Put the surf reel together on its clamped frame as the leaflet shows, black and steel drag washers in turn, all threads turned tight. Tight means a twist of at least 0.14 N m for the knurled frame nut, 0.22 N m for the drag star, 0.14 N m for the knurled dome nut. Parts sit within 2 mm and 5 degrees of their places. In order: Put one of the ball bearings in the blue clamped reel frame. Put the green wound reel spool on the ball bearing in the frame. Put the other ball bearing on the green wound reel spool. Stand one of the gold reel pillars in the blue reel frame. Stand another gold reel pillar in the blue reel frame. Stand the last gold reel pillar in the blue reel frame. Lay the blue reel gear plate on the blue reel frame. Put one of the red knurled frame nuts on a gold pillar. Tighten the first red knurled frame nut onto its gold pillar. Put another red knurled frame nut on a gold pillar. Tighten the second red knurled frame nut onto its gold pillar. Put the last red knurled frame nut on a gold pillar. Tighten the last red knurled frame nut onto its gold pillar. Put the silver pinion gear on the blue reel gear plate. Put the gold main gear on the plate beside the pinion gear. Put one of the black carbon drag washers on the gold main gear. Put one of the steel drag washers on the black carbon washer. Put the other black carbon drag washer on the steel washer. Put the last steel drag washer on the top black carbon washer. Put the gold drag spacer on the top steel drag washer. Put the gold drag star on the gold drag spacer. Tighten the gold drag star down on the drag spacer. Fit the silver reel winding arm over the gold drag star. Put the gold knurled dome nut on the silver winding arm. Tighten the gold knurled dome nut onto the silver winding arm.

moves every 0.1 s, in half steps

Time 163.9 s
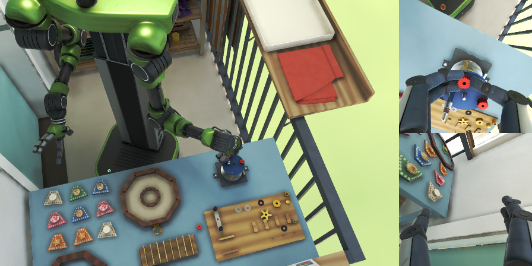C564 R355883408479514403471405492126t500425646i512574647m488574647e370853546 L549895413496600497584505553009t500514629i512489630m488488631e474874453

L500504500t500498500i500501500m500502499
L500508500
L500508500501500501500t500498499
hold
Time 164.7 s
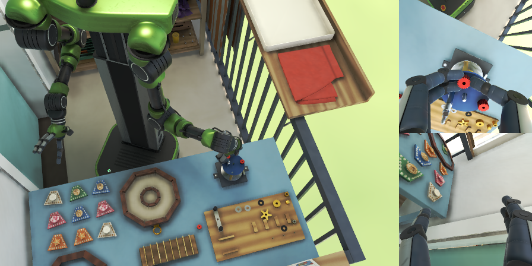C564 R355883408479514403471405492126t500425646i512574647m488574647e370853546 L549896413495600498584505553009t500514629i512488630m488488630e474874453

Lt500499500i500501500m500501500
Lt500499500i500501500m500500501
Lt500502500i500499500m500499500
Lt500503500i500497500m500497499
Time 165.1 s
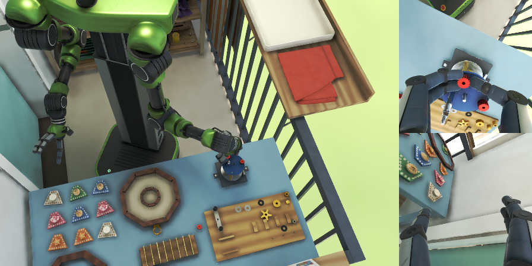C564 R355883408479514403471405492126t500425646i512574647m488574647e370853546 L549896413495600498584505553011t500515630i512487630m488486631e474874453

Lt500505500i500496500m500496499
Lt500505500i500494500m500495499
L500502500i500495500m500496500
hold
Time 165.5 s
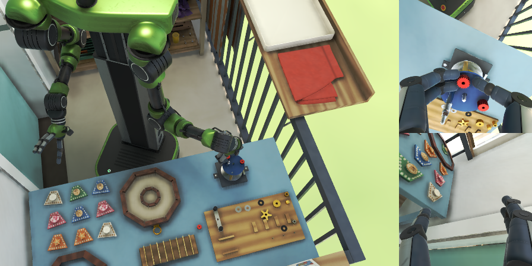C564 R355883408479514403471405492126t500425646i512574647m488574647e370853546 L549896413495600498584505553021t500520630i512482630m488481630e474874453

Lm500499500
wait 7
L482498508503500494500
L469496513505502488500
L477496501
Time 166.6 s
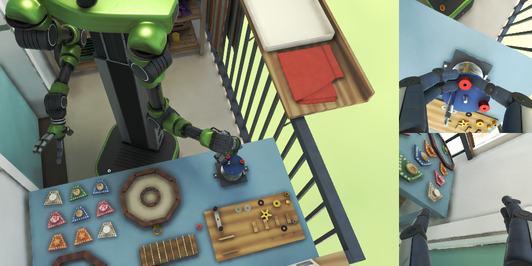C564 R355883408479514403471405492126t500425646i512574647m488574647e370853546 L547896414497600499585503553022t500520630i512481631m488481630e472874454

L498498485
L511500467
L510502457
L493502455t500498499
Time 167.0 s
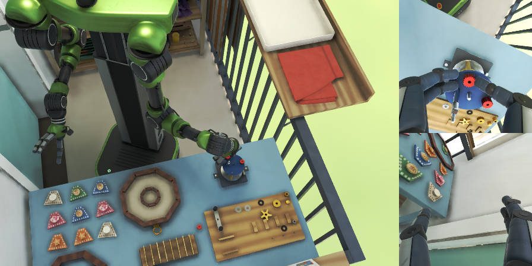C564 R355883408479514403471405492126t500425646i512574647m488574647e370853546 L548895411500600500585500553025t500523631i512481631m488481630e473874453

L473502461t500496498
L451502479t500495498
L438502502t500494498
L450502536t500495498
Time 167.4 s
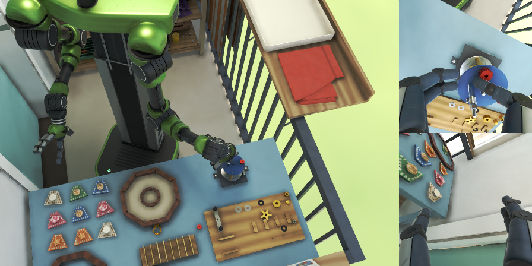C564 R355883408479515403471405492126t500425646i512574647m488574647e370852546 L542895406500600500585500552022t500520629i512481631m488481630e472874453

L475502559t500497499
L515502555t500500501
L542504531t500502501
L551504504
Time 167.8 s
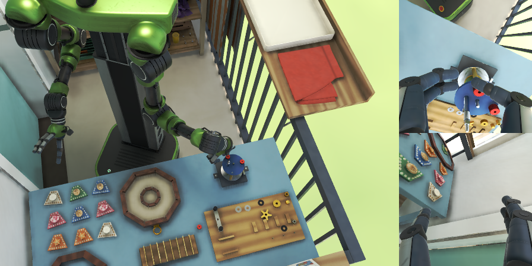C564 R354883409479514403471405492126t500425646i512574647m488574647e370853546 L542895414500600500585500553020t500518629i512481631m488481630e468874457

L545502484
L531500469t500502501
L515502457
L494504454
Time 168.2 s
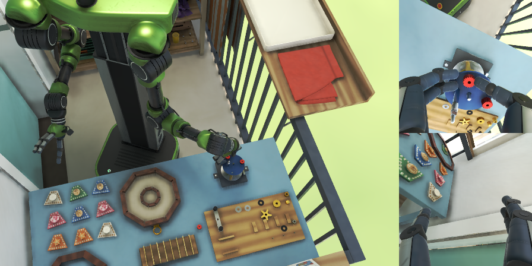C564 R355883409479514403471405492126t500425646i512574647m488574647e370853546 L548895411500600500585500553025t500523631i512481631m488481630e473874453

L472504460t500497499
L450502478t500496498
L438502500500500500500t500494497
L449502535t500493497
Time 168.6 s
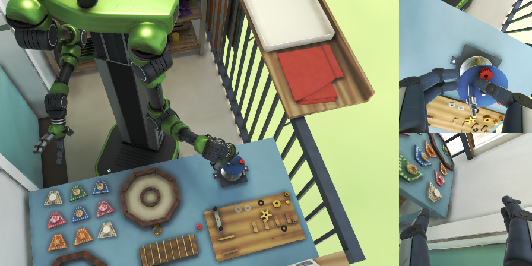C564 R355883408479515403471405492126t500425646i512574647m488574647e370853546 L543895406500600500585500552024t500521630i512481631m488481630e472874453

L473502562
L512502555t500499500
L542502534t500501501
L551504504t500502501
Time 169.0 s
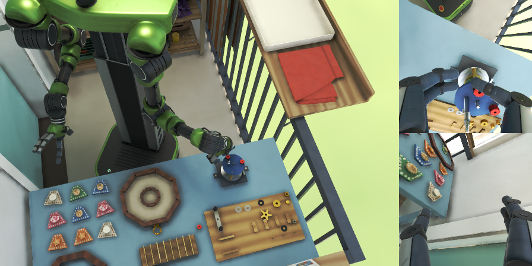C564 R354883409479514403471405492126t500425646i512574647m488574647e370853546 L542895414500600500585500553020t500518628i512481631m488481630e468874458

L546504483t500502501
L530502468
L514502456t500501500
L493502455t500499500
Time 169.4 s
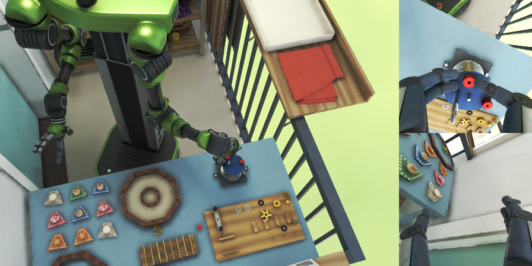C564 R355883409479514403471405492126t500425646i512574647m488574647e370853546 L548895411500600500585500553025t500523630i512481631m488481630e473874453

L472502460
L451502476t500495499
L438502500t500494498
L448502536t500493497
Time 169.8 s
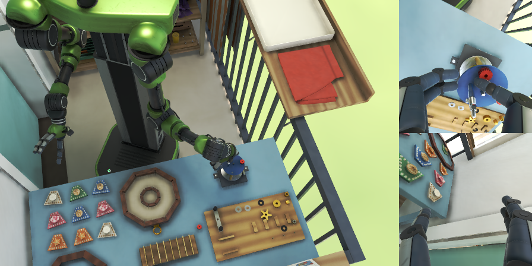C564 R355883408479515403471405492126t500425646i512574647m488574647e370853546 L543895405500600500585500552024t500522630i512481631m488481630e472874453

L473502562t500495498
L512502555t500498499
L542504531t500501500
L551504504t500502501
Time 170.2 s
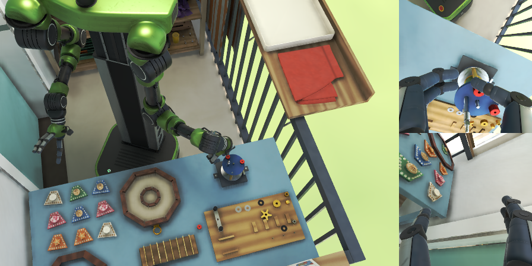C564 R354883409479514403471405492126t500425646i512574647m488574647e370853546 L542895414500600500585500553020t500517628i512481631m488481630e468874458

L543504486t500503501
L529502483
L518502484
hold
